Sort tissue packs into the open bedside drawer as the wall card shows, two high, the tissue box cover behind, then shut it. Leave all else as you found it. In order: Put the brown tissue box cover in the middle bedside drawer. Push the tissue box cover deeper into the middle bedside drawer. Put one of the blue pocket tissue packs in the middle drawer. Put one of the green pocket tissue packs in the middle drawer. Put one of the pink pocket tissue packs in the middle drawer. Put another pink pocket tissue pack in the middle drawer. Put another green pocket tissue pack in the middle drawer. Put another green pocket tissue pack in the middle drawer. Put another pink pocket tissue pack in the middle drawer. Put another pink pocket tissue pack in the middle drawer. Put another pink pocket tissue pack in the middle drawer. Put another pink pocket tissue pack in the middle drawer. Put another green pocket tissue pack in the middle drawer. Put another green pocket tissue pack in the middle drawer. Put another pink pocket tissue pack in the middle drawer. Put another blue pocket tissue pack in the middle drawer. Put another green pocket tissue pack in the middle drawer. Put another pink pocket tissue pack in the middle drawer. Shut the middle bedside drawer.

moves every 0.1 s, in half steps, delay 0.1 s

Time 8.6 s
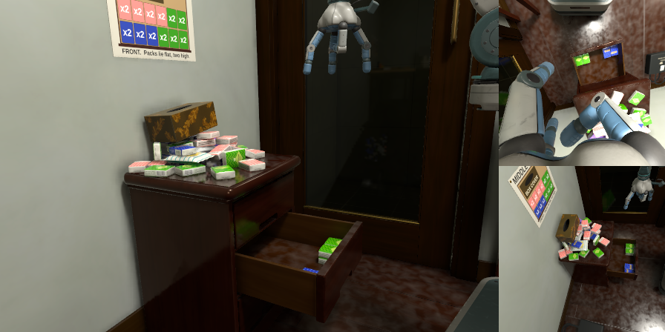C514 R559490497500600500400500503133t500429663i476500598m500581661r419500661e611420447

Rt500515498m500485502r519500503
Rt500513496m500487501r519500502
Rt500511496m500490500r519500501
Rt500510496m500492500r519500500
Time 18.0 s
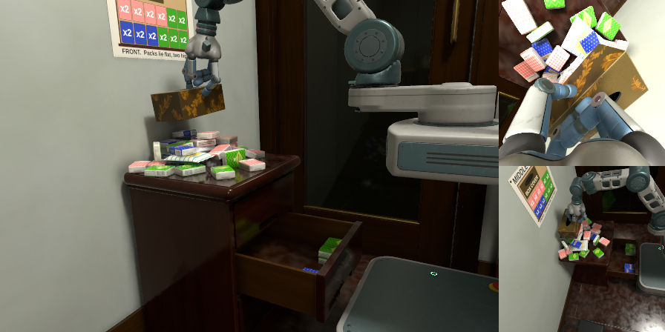C514 R459502521479597515420474555038t500477655i477500597m500534663r515500629e535430475

R542500469500500502500
R564502451498498502500
R582504437498498504500
R589506432
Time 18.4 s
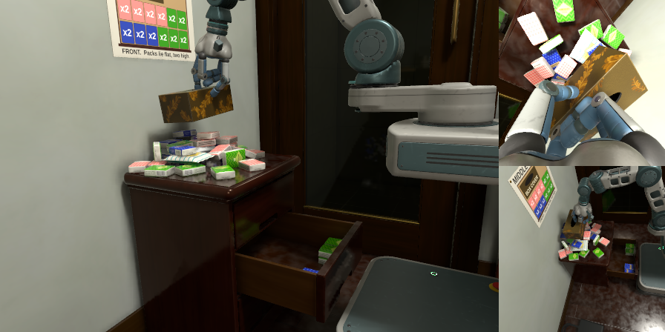C514 R469503513477596514420473554037t500480656i477500597m500537664r515500629e543424470

R591506430498498502500
R591506430496498502500
R591508432
R589508430496498500500
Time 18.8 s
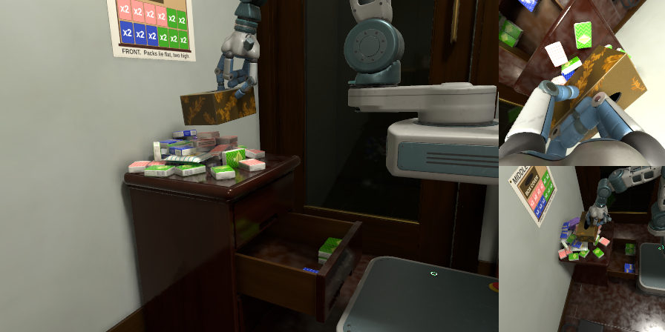C514 R488504499474596512421472554037t500480656i477500597m500537664r515500629e562417459

R589508430496498500500
R589506432496498502500
R573508444
R544506465
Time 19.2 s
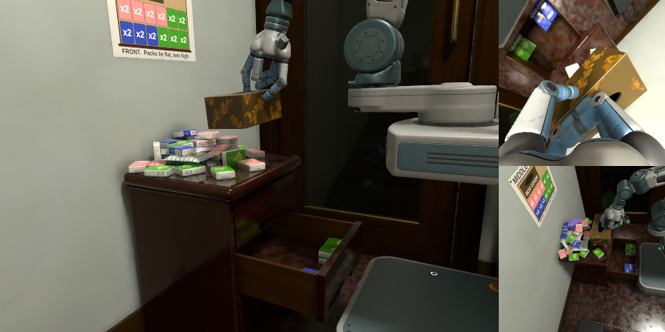C514 R507506484473596510420471553038t500480656i477500597m500537664r515500629e582418446

R522506483
R515504490e500506470
R518504488e486504446
R514502486e476502433
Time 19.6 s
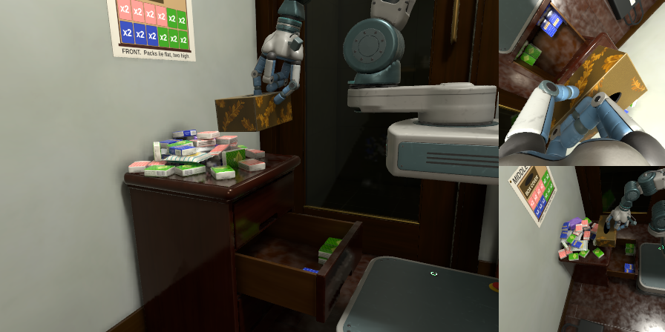C514 R512508480473596510420472554038t500480656i477500597m500537664r515500629e588421440

R514504488e459498423
R516506488e446494417
R518504486500500502500e454494430
R522504488e475498453
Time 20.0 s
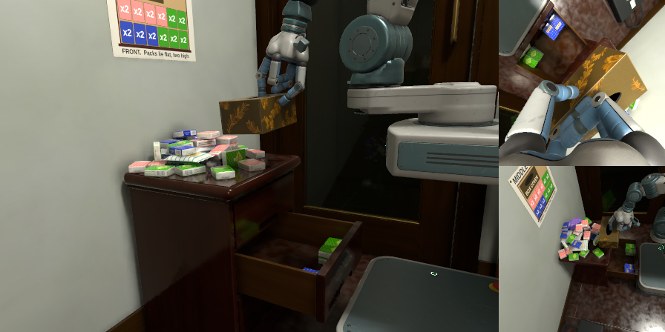C514 R515509477473596509420472553037t500480656i477500597m500537664r515500629e580421425

R520504488e488500464
R524514483500500500500e478496461
R531522478e471492456
R535528474500500500500e474490463
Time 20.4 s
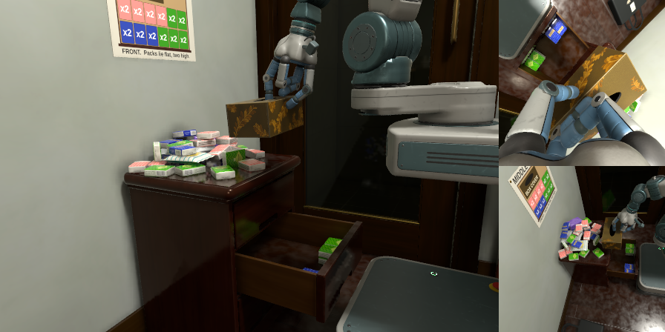C514 R520511474472596508420472553037t500480656i477500597m500537664r515500629e575420415

R535530474500500500500e487492472
R540548471e495488489
R546572467500500502500e499488508
R544592469e501496540
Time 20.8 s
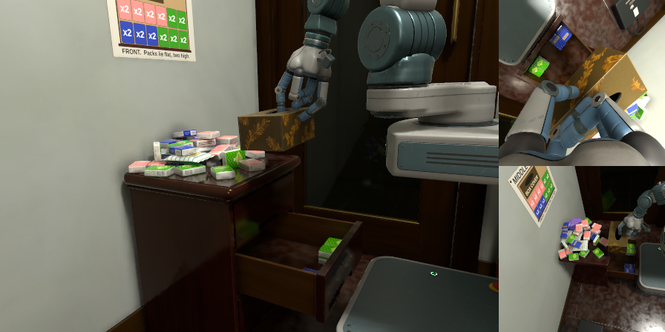C514 R527521468472596508420472553038t500480656i477500597m500537664r515500629e572417410

R531604480500500500500e496506566
R518608486e486522585
R509610493e479540590
R502610498e468554597
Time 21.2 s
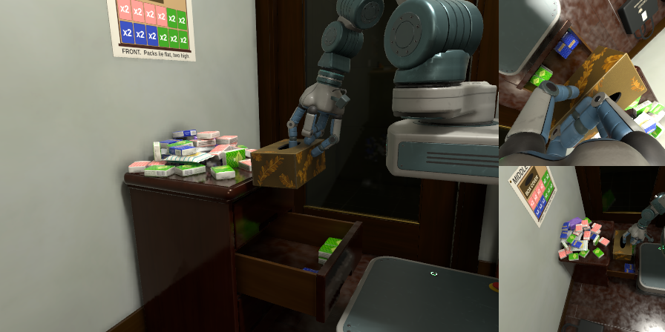C514 R533543463471595507420472553038t500480656i477500597m500537664r515500629e570419423

R500610500e462564596
R493606505e456572595
R487602508e455580587
R480596512e457582573
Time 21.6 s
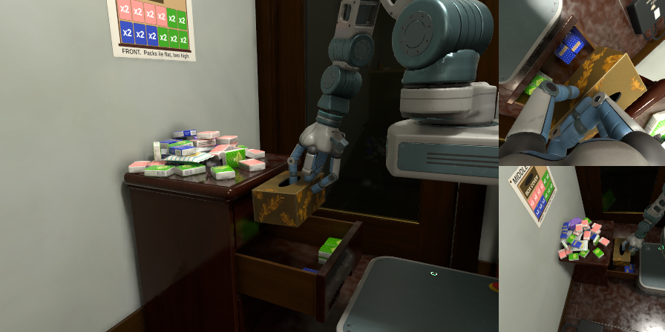C514 R532566464471596507420472553037t500480656i477500597m500537664r515500629e563432444

R476588513e459580559
R476570513e467568542
R480550512e474550529
R489526507
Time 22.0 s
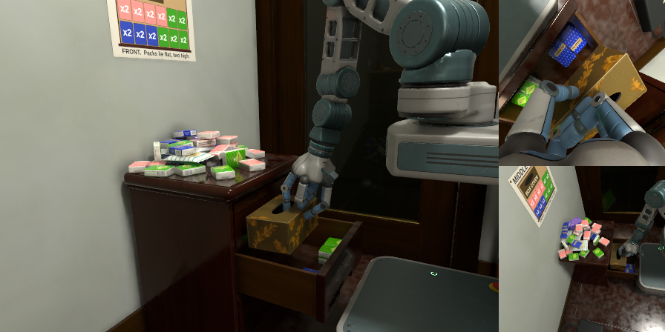C514 R528583466471596507420472553038t500480656i477500597m500537664r515500629e554448457

R496510503
hold
hold
R500512500500500502500
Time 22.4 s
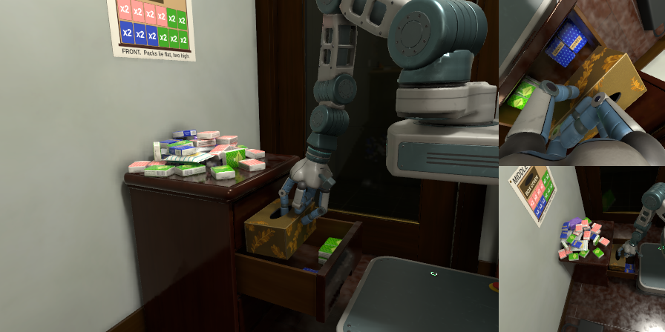C514 R527586467471596507420472553038t500480656i477500597m500537664r515500629e552452459

R498528502502500504500
R498546502501500506500
R496556502501500508500
R498558500
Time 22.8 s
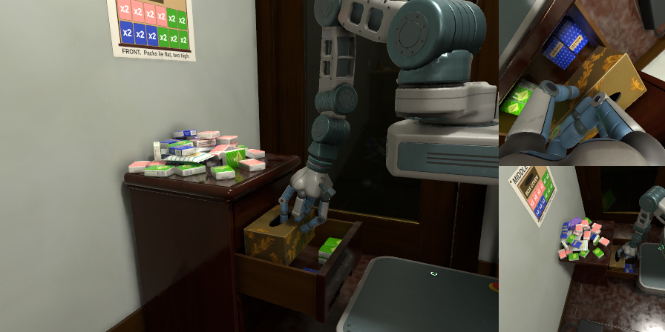C514 R526593467469595507421470553038t500480656i477500597m500537664r515500629e552458462

R498556500502500504500
R500552500502500504500e505556509
R500550500
R500548500
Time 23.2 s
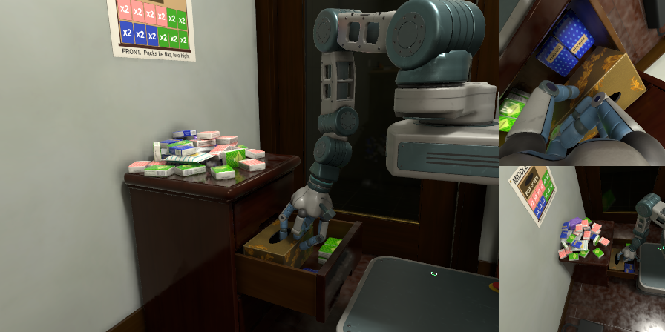C514 R526605467466594508421467552038t500480656i477500597m500537664r515500629e552471467

R496546503
R485534510
R474520517
R465510520
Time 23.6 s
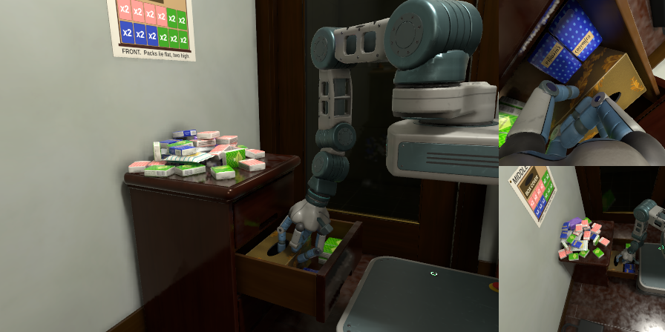C514 R524614469466594508422467552038t500480656i477500597m500537664r515500629e551481469

R463504522
R470500517
R478500513
R489502507
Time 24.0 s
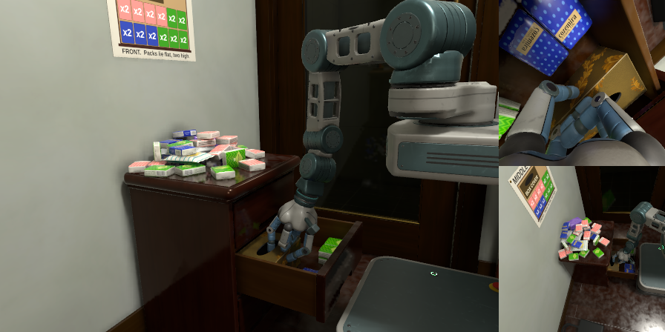C514 R517615473466594508422467553038t500481656i477500597m500537664r515500629e545482468

hold
hold
Rt500492500m500507499
Rt500490497
hold
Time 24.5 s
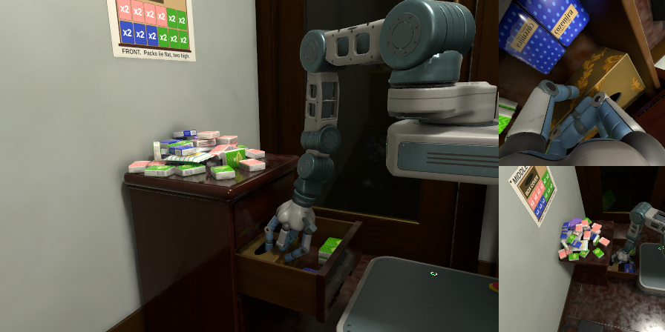C514 R516615473466594508422467553042t500478656i477500597m500539664r515500629e544483468

Rt500487498m500507498
Rt500486503m500507498
Rt500489504m500505498
Rm500500498
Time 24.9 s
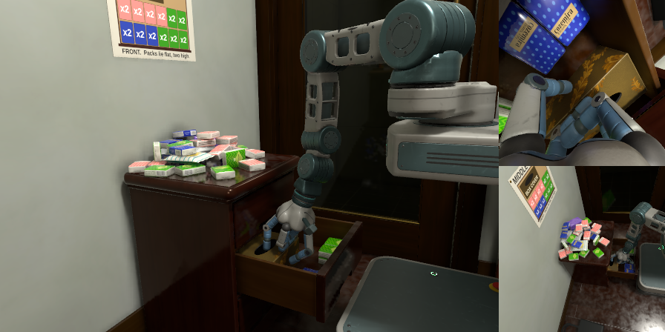C514 R516615473466594508422467552066t500462655i477500597m500547662r515500629e544483468

Rm500497498
Rm500495498
Rm500495497
hold
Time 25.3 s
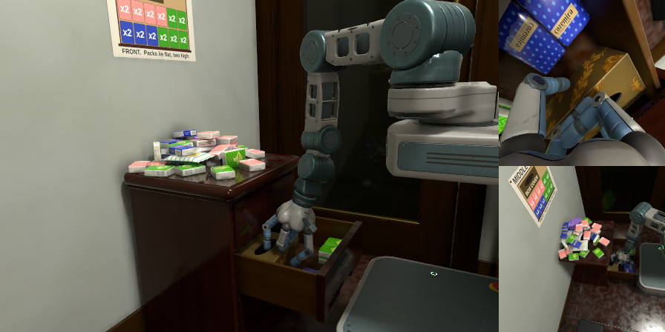C514 R516615473466594508422467552067t500459657i477500597m500545659r515500629e544483468

Rm500497498
hold
R500496500502498496500m500499500
R502486498507494493500
R506476497511490489500m500499500
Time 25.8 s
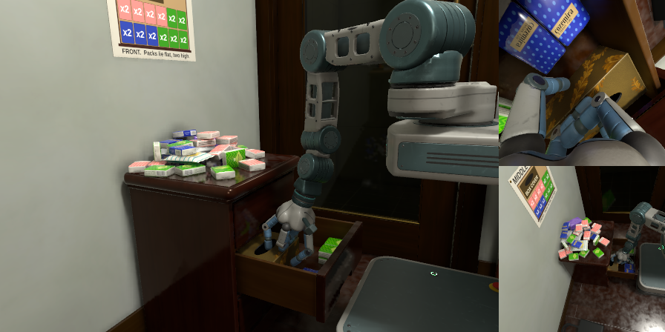C514 R516615473466594509421467552064t500459657i477500597m500542657r515500629e544482468

R510468497516484486500
R517472496512476483500
R525482497506470485500
R531492498500466484500
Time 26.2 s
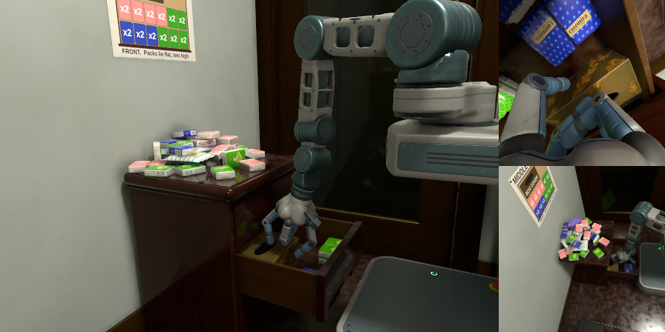C514 R518609473474596514413471539063t500459657i477500597m500541657r515500629e540475462

R533494496498466484500e512486499
R535494496498466484500
R535492496500464484500
R533494496498464484500
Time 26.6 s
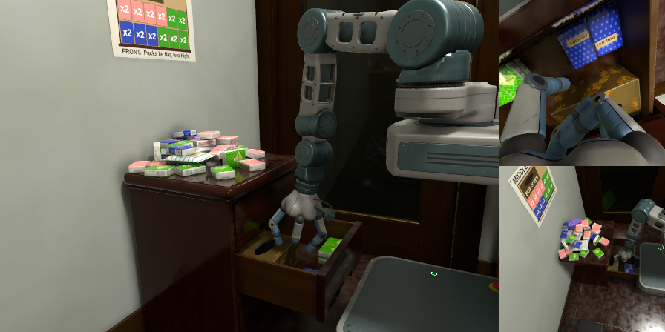C514 R525608472482598508403481516063t500459657i477500597m500541657r515500629e542472462

R531494496498466484500
R527504495500472486500
R519522496499482492500
R506536499498492496500
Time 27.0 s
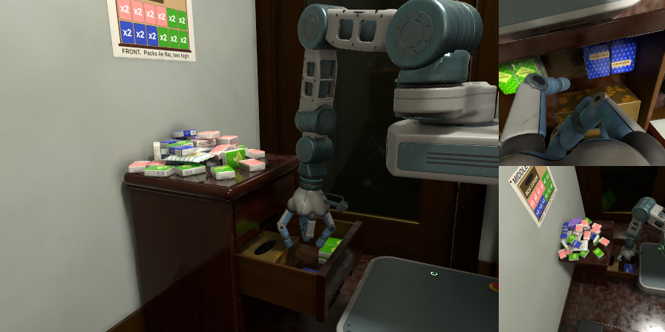C514 R532607471492600504401492492063t500459657i477500597m500541657r515500629e542470462

R496540503
R485532508502498502500
R470516518505500505500
R456506527507500509500
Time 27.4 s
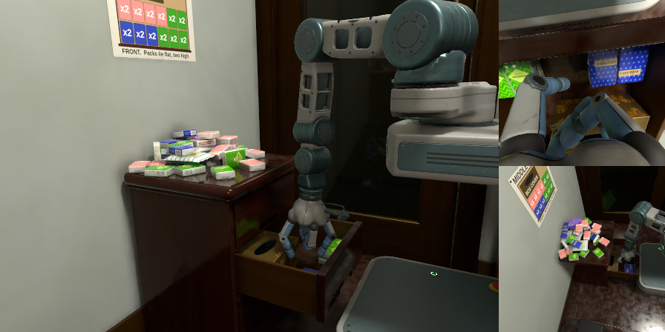C514 R532615471493600503401493488063t500459657i477500597m500541657r515500629e541478464

R450504530507500511500m500501500
R454504529508500513500m500503500e500512498
R461504523510500517500m500505501
R470506517510502517500m500506501
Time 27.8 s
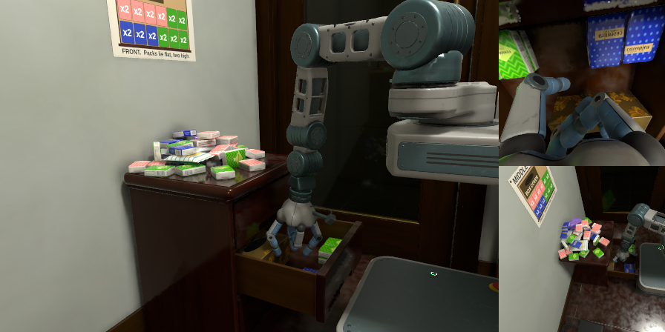C514 R522616477486599508402487487062t500459657i477500597m500540657r515500629e539480464

R476506515508500515500m500506501
R483504510507500511500m500504501
Rm500502501
R498500500502500502500m500498500
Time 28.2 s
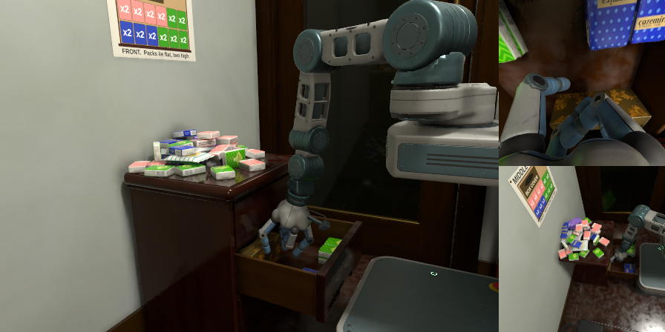C514 R517617480476596514404478486066t500459657i477500597m500544658r515500629e540483464

Rm500496500
Rm500493499
Rm500496499
Rm500499499
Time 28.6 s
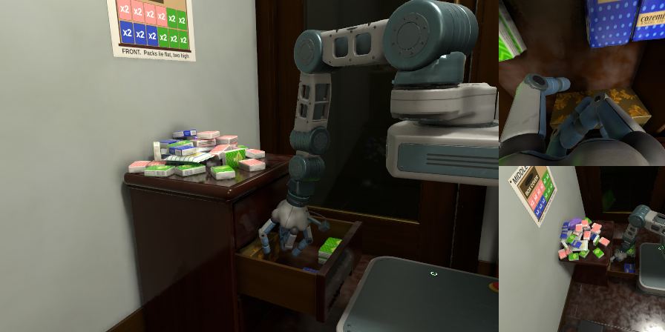C514 R516617481475596515404477486063t500459657i477500597m500541658r515500629e540483464

R500500498m500502500
hold
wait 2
R509488495498500498500
R519470490495500493500
